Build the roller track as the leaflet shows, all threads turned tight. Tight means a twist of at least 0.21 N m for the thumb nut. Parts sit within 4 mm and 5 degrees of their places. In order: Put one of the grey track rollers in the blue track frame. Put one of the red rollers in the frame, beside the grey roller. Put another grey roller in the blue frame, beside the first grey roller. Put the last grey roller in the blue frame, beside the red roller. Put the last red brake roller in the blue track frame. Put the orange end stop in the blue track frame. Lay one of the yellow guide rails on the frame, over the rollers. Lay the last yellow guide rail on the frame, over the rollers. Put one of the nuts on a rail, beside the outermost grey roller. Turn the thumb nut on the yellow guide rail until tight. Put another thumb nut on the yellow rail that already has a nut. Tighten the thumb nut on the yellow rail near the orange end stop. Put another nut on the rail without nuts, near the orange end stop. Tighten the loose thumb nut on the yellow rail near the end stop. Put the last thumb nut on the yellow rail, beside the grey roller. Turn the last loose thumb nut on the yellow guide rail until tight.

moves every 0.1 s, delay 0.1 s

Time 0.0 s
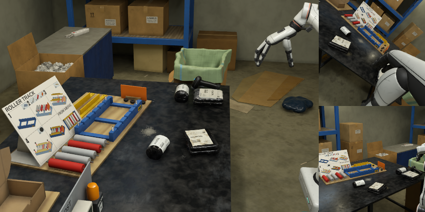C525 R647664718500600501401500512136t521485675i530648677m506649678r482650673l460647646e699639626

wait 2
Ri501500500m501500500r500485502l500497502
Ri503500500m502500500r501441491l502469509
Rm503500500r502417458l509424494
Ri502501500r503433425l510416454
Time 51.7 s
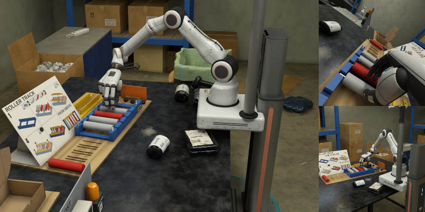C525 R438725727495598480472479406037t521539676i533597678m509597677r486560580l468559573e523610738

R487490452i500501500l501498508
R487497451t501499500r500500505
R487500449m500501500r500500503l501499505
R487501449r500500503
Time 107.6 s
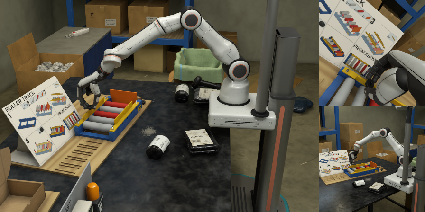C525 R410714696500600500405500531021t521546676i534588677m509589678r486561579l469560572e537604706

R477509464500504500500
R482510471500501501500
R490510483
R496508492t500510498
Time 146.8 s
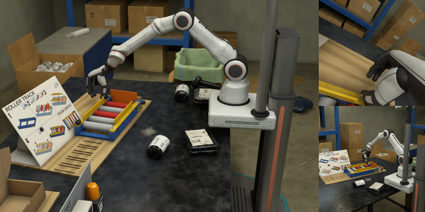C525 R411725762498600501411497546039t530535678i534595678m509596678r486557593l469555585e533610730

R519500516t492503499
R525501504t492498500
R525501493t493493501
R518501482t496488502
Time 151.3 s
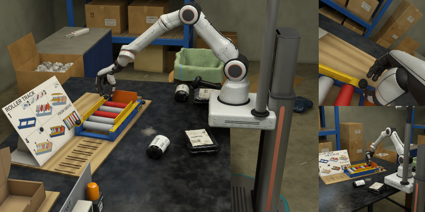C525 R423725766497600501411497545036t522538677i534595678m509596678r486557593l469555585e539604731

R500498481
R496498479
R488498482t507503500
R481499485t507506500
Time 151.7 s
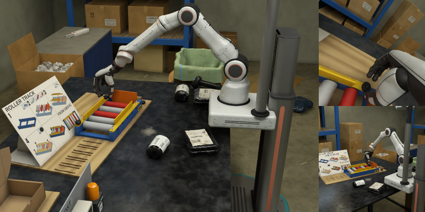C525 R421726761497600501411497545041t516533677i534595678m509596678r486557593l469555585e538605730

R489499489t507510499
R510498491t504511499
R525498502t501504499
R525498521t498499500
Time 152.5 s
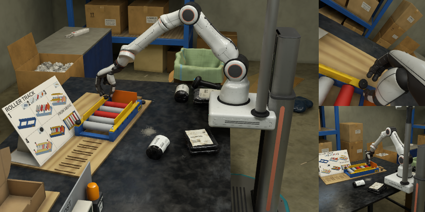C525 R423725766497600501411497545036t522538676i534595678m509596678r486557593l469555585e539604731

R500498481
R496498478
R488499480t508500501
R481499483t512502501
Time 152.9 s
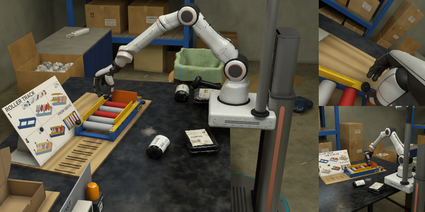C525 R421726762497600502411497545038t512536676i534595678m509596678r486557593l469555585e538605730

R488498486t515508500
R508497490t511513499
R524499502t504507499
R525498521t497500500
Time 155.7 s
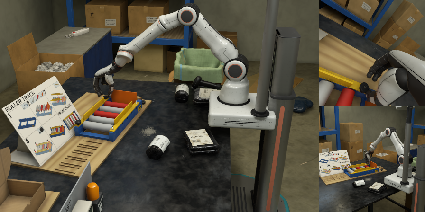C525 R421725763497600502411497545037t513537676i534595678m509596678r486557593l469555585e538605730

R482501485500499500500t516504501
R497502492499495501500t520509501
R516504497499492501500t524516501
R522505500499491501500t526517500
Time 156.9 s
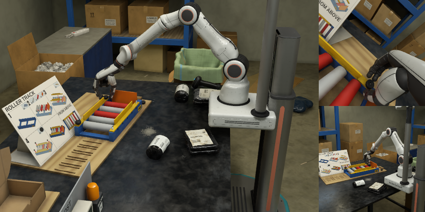C525 R423726759498600501400498509036t522538677i534595678m509596678r486557593l469555585e540604734

R500499500499482499500
R500499500499482500500
R501499501500483500500
R501499501500484500500
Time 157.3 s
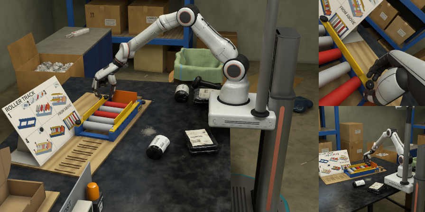C525 R423726759500600500401500483036t522538677i534595678m509596678r486557593l469555585e538608738

R501499500499491500500
hold
hold
R502498500500500500500t499504500i500495500m500496500
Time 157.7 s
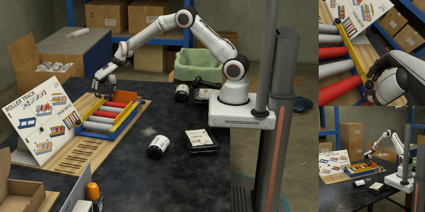C525 R423726759500600500405500469036t522538677i534595678m509596678r486557593l469555585e537610740

R503498501t499506500i500494500m500494500
Rt500506500i500493500m500494500
Rt500505500i500493500m500494500
Rt500501500i500498500m500494500
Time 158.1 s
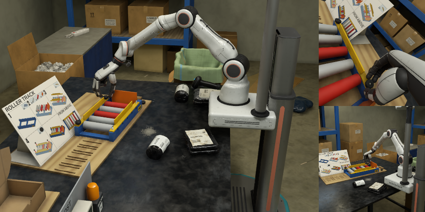C525 R424726760500600500405500469025t521543677i534589679m509590678r486557593l469555585e537610741

R501499500500501500500t501506498i499496498m500497498l501500499
R501499500500508500500t502518494i498491496m500493496r500501497l501501497
R501499500500515500500t503528490i497486495m499488494r500500496l501501496
R501498500500518500500r500500496l501501496
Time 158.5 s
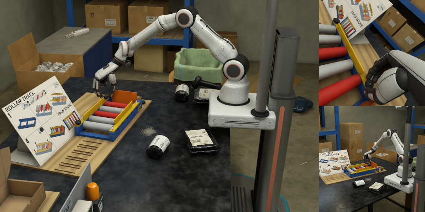C525 R424726760500600500404500473021t521545676i534587678m509588678r486557592l470555584e537609740

R501499500501518500500t504528490i497485495m499487494r500500496l501501496
R501499500501519500500r500500496l501501497
R501499501501519499500t508527490r499501496l500501497
R501499502501517499500t510527491i498487496m500486494r499501496l500500497
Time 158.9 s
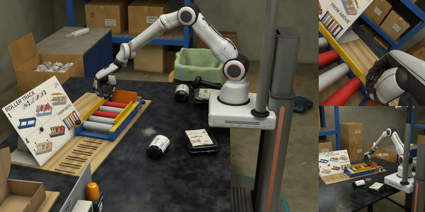C525 R424726759500600499400500500019t516547676i534585678m509588678r486557587l470557578e539606736

R502499502501514500500t511527491r500501496l500501497
R502499502501513500500
R502499502501513500500t512528491m498485494r500501497l500501497
R502499502501514499500
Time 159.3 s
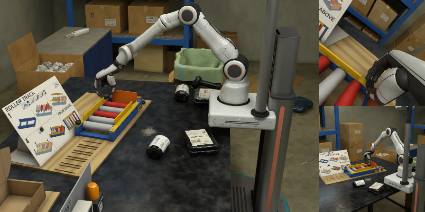C525 R423726759500600499402500522018t515547675i535584677m510589678r486558582l470558575e540604733

R502499502501513499500t514528491r499502498l500501498
R502499502501510499500
R502499502500507499500t516527491r499502499
R501499503500506500500
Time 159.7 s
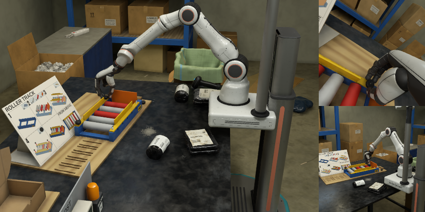C525 R424726759500600500407500538017t515548675i535584678m508589678r486560580l469559572e540603730

R501499500500499500500
Rt517527490i496487495
hold
hold
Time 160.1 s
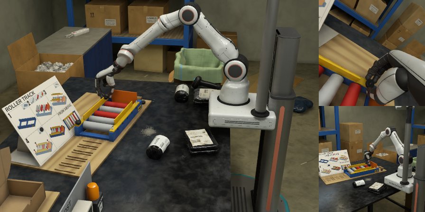C525 R424726759500600500407500537017t516548675i535585678m508588678r485560579l469560572e540603730

Rt518527490
Rt513519494i497490497m500490496
Rt504506499i499497499m500497499
Rt499500500i500501500m500501500
Rt500499500i500502500m500501500
Rt501499500i500502500m500501500
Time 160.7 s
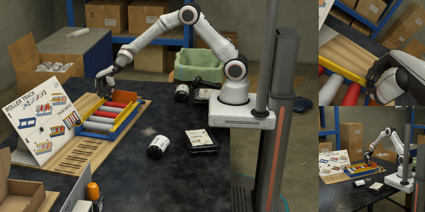C525 R424726759500600500407500538021t515546676i536586678m508590678r485560579l469560572e540603730

Rt501498500i500502500m500502500
Rt502494500i500507500m500506500r500499502l500499502
Rt504492501i499510500m501508500r500499505l501498505
Rt504494501i498507500m501504500r500498505l502496506
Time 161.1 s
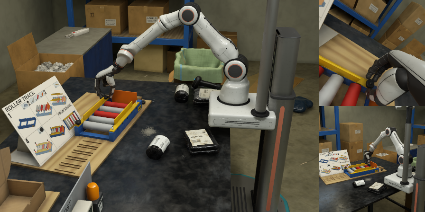C525 R424726759500600500408500538030t516542676i536592678m508595678r486560581l469559573e540603730

Rt504497500i498502500m501500500r500498509l501498507
Rt502499500r500500506
Rr500501505l500500504
Rr500500503
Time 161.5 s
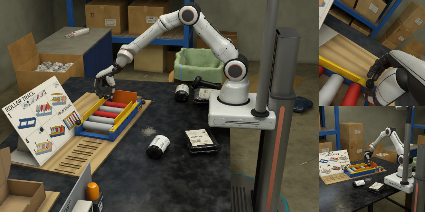C525 R424726759500600500408500538038t521537676i533596678m509596678r486558590l469556581e540604730

Rt501500500l501500502
Rr500499502l501500502
Rr500499502
R501498500
R501493500
R501487501
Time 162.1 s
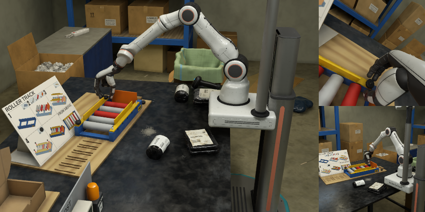C525 R424726759500600500408500538038t521537676i533596678m509596678r486557594l470556585e540603730

R501477503
R501470508500498500500
R502470518500495500500
R504478529500492500500
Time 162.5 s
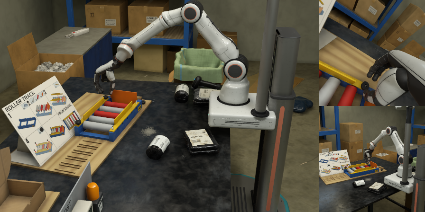C525 R424717761500600500407500537038t521537676i533596678m509596678r486557594l470556585e543600730

R504487538499490500500
R504497542499490500500
R504510541500489500500
R504521539500488501500
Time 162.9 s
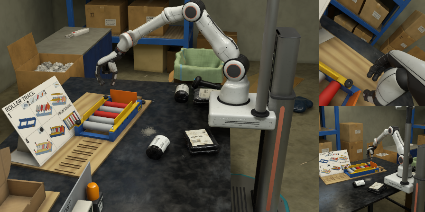C525 R425711776500600500403500525038t521537676i533596678m509596678r486557594l470556585e544601737

R504531530500489501500
R503537520500490501500
R502535509500493500500
R501529503501496500500
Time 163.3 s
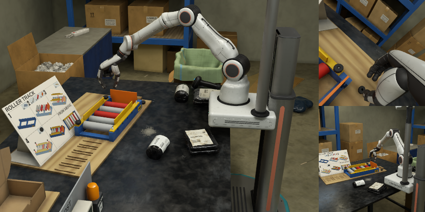C525 R426724789500600499400500508038t521537676i533596678m509596678r486557594l470556585e540611748

R501520500501498501500
R502512500
R502505500
hold
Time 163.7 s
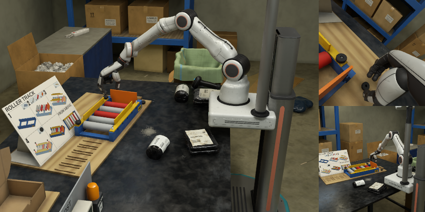C525 R426733790500600500400500504038t521537676i533596678m509596678r486557594l470556585e537616750

hold
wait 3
R500499499
hold
hold
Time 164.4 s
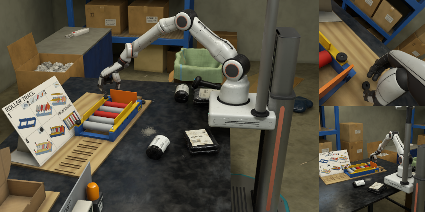C525 R426734790500600500400500504038t521537676i533596678m509596678r486557594l470556585e537616750

R501499499
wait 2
R501501500
R501505500
R501510500
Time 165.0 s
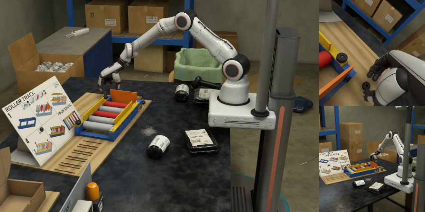C525 R426734790500600500400500504038t521537676i533596678m509596678r486557594l470556585e536616750

R500512499
R500510499
R501507499
R501503500
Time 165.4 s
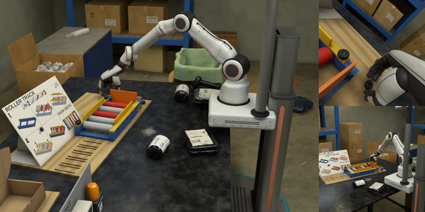C525 R426739789500600500400500504038t521537676i533596678m509596678r486557594l470556585e535618751

hold
hold
Rt500501500i500499500m500498500
Rt500507500i500494500m500492500
Rt500511500i500489500m500488500
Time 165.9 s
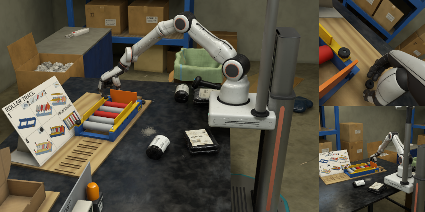C525 R426740790500600500400500504036t521538676i533595678m509595678r486557594l470556585e535619751

Rt500511500i500489500m500493500
Rt500498500i500495500m500499499
Rt500503499i500500499m500497499
Rt501509497i499498499m500494498r500500497l500500498
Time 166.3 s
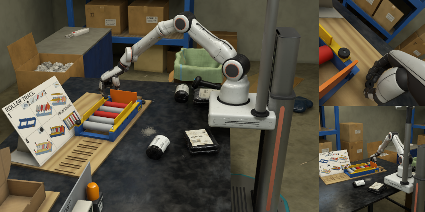C525 R426740790500600500400500504024t521542677i534586678m509588678r486557594l470556585e535619751

Rt501515496i499496498m499492497r500500496l501500496
Ri499495498r500500496
R501494500r500500496l501501496
R500487499t501513497i499495499r500500496l501501496
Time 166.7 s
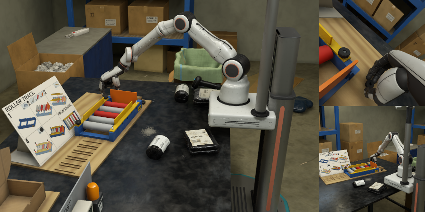C525 R426740790500600500400500504021t521544676i533586677m508587678r486557590l470556581e535619751

R494475498m500492497r500501496
R488466497t501514496r500501496l500501497
R483458496t501515496i499494498r500501496l500501497
R481455495r500501496l500501497
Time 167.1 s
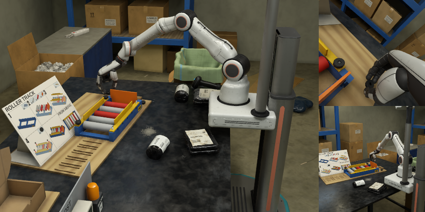C525 R422729789500600500400500504021t522545676i533586678m509587678r486557584l470558576e536616749

R482458495r499501497l500501497
R485466497
R491477498r499502498l500501498
R495485498
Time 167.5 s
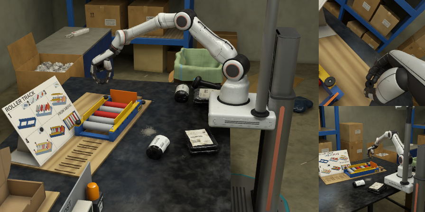C525 R415713787500600500400500504021t522545676i533586678m509587678r486558581l469559573e536615747

R498492499
Rr500502499
hold
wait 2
B496502500
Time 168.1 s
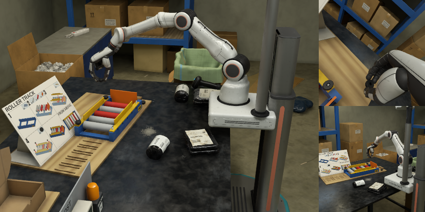C525 R414710787500600500400500504021t522545676i533586678m509587678r486561579l469559572e536615747

B487507500
B476514500
R502497498 B466519500
B457524500
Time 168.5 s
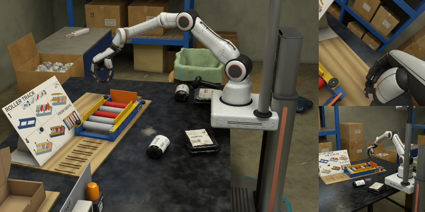C525 R418710784500600500400500504021t522545676i533586678m509587678r486561579l469559572e540614743

B451527500
B446530500
B445531501
B444531501
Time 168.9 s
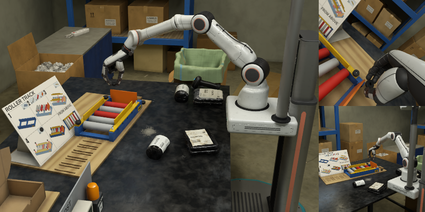C525 R437710770500600500400500504021t522545676i533586678m509587678r486561579l469559572e559615729

B447529500
B451527500
B458523500
B466519500
